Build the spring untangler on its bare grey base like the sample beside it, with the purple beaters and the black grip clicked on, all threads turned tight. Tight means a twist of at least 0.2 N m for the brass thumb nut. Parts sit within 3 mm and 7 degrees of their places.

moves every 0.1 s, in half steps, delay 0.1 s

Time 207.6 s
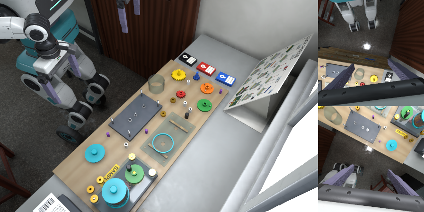C556 R412665383500600500468500405128e339589369 L465656472500600500531500595128e450604544

hold
B501500496
B503500485
B506500470
L500500497 B508500456
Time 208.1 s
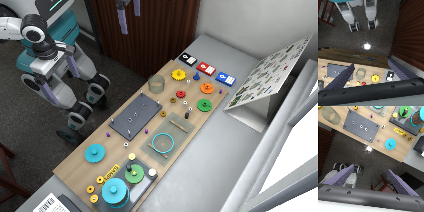C556 R410665381500600500465500406128e337589369 L465656468500600500534500594128e451604542

R498500499 B510499444
R497500497 B512499436
L500500497 B513499431
B514499430
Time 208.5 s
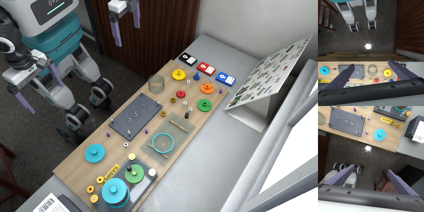C556 R393665370500600500449500414128e321590371 L463656445500600500551500586128e462604522

B513499432
B512500437
L499500502 B510500444
B508500455
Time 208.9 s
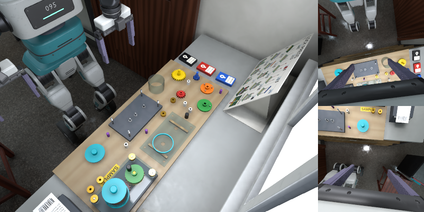C556 R372665361500600500433500426128e301590377 L456656420500600500567500574128e471604495

R502500501 B506499469
B503500484
R503500503 L503500503 B504500497
B512500504
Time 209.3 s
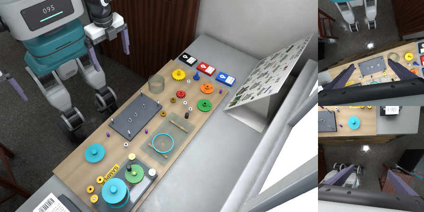C556 R363666358500600500427500432128e292590382 L452656411500600500573500568128e473604481

R501500498 B526500507
B539500508
B549500510
B556501512
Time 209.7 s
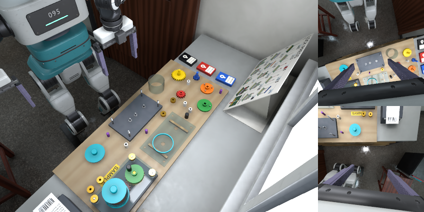C556 R375665349500600500428500430128e301590373 L463656404500600500571500570128e480604476

L500500500 B560501513
B560501514
B557501513
B552501511
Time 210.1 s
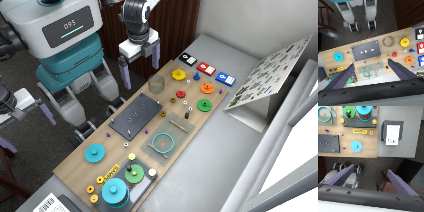C556 R399665331500600500431500427128e324589352 L485656389500600500568500573128e499604463

B543500510
B532500508
B520500504
hold
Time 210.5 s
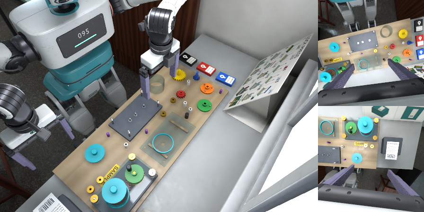C556 R416666319500600500433500425128e342589337 L500656380500600500566500575128e513604453

hold
hold
hold
hold
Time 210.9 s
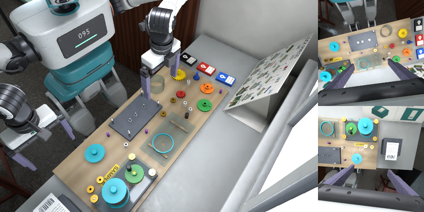C556 R416665319500600500433500425128e343589336 L500656380500600500567500575128e514604452

hold
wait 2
R498500499
R497496497500502497500
R492494493500506497500
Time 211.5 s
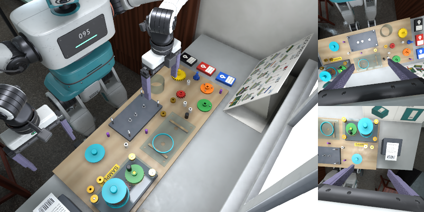C556 R416665319500600500433500425128e343590335 L500656379500600500566500575128e514604452

R491492489500510497500
R488488487500512494500
R483486485499514492500
R480486483501514490500e466516508
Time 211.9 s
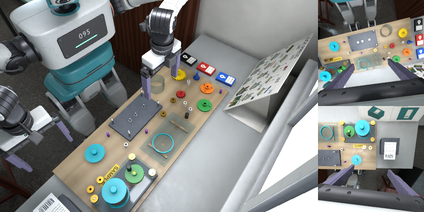C556 R414663317504600500429502430128e339591336 L500656379500600500566500575128e514604452

R480486483504516490500
R479486484504518490500
R479486484503520487500
R481488486505520486500
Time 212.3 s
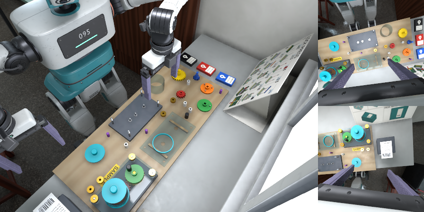C556 R410660313512599501421510440128e331597337 L500656379500600500566500575128e514604452

R482490487508520485500e461540505
R485492490509520484500
R491494495509518484500
R497496497512516484500
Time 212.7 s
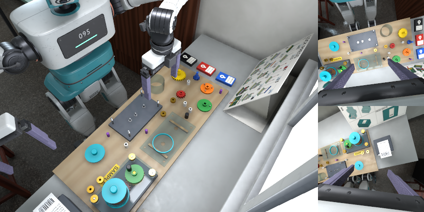C556 R406658310525597503414523454128e322607338 L500656379500600500566500575128e514604452

R503498500512514484500e484560491
R511498502512510484500e491566486
R520498507513508482500e502562483
R528496511513506485500e511562478
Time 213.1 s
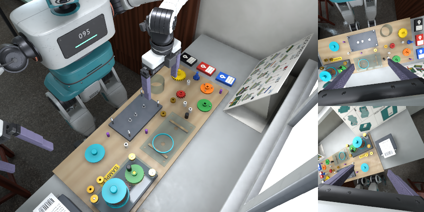C556 R407657310538592508414539466128e318621336 L500656379500600500566500575128e514604452

R533496513512502486500e522558472
R539506510508496491500e532560470
R544518507501490496500e545552465 Le500498500
R552532511500484500500e554542463
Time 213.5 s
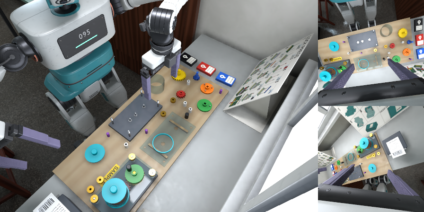C556 R414657313548587515419550471128e322634331 L500656379500600500566500575128e514604452

R561538522503482503500e561534464
R563540531505482507500e564522466
R562538536503480508500e567510469
R558534537499480510500e563502473
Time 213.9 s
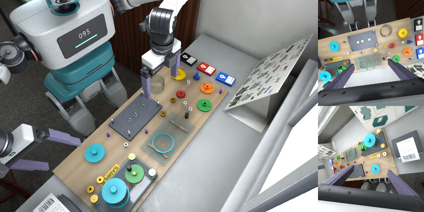C556 R427665317543587523422549461128e335642323 L500656379500600500566500575128e514604452

R552530538495480512500e566492476
R546526535494480513500e567484479
R542522531491482513500e560480483
R537520527488484514500e557472486
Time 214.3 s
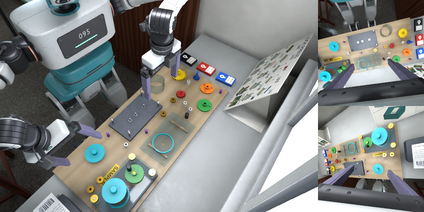C556 R439672325530591527425540448128e350641317 L500656379500600500566500575128e514604452

R530518521487484515500e555470489
R524516516485486514500e551468494 Le500498500
R519514512484488512500e542468497
R515510508484490512500e540464500
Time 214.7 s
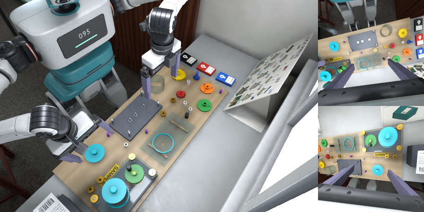C556 R446676330517596521428526436128e363634314 L500656379500600500566500575128e514604452

R511506502485490511500e533464502
R510506498485492511500e531470504
R505504497486494509500e526472504
R504502495488496508500
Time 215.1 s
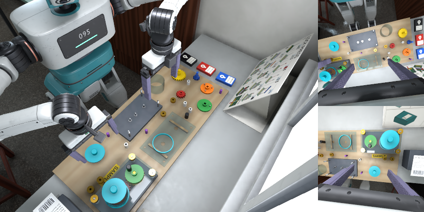C556 R449678331506599510432511428128e372626315 L500656379500600500566500575128e514604452

R502500494489496506500e517480505
R501502496492498503500
R503500497495500503500
hold
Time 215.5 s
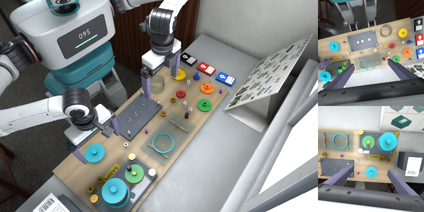C556 R449678329501600501433502426128e375622316 L500656379500600500566500575128e514604452

Re499490502
hold
hold
R500500500500498500500
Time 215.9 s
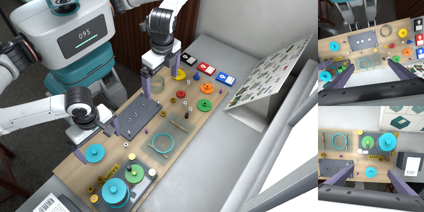C556 R449678329500600500433500426128e376621316 L500656379500600500566500575128e514604452

R502502501500500500460 L500502503500500500460
R505508507500506500460 L504506514500500500460
R511520518500512500460 L510514531500498500460
R520536531500522500500 L518526553
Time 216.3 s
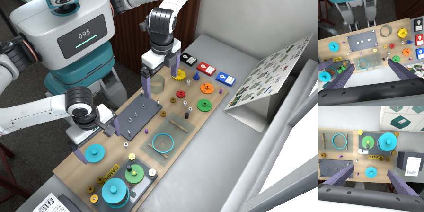C556 R450679330500600500432500427128e377621316 L500657381500600500566500575128e515604453

R531550541498530499460 L523536574500498500460
R534558546498534499460 L525542583500496500460
R534564549500534500460 L527544585502496501460
R534570546500534500460 L527546585502496501460
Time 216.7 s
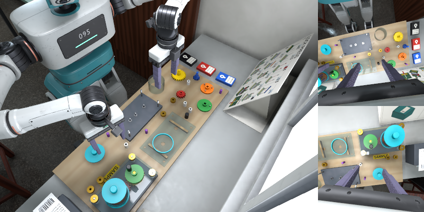C556 R456689338500600500418500443082e384624316 L505664395501600499565500576071e522609468

R534572543500532500470 L527546585502496501479
R526568537501526498500 L527546585e506528588
R519560527500520497500 L525548583500496500500e497526588
R509544514498512499500 L524548582501496498500
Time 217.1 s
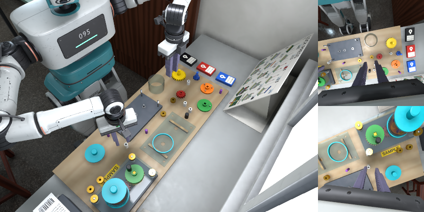C556 R463705347499600500407499463030e394630318 L511675414500600500563501578029e525616488

R503526505500504500500 L524550582503496500500
R502512501 L525554581
L525556578500498500500
L523558576500496500500
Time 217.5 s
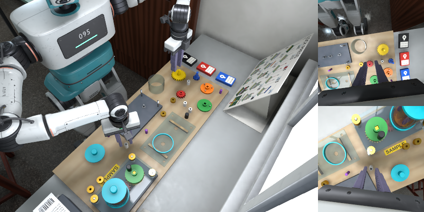C556 R464712350500600499405499469030e397634319 L517686433500600500561500580029e523624507

L521560569
L518560556503498500500
L512554537
L506538521500498500500
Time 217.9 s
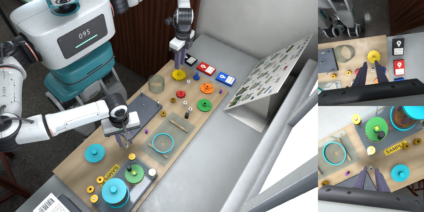C556 R464711350500600499405500469030e397634319 L522700448500600500559500581029e516632523

L502524510
hold
L500502500
hold
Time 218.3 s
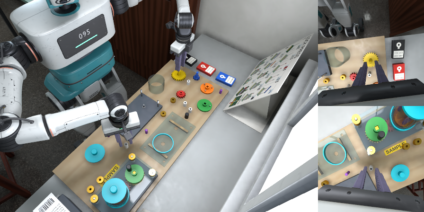C556 R464711349500600499405500469030e397634319 L523706451500600500558500581029e514634525

hold
L498506499
L497514497
L497522497
L498528499
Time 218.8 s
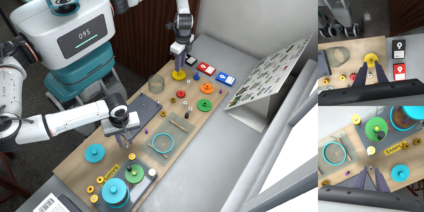C556 R464711349500600499405500469030e397634319 L522707450500600500558500581029e515634525

L500526500
L502518501
L500510500
hold
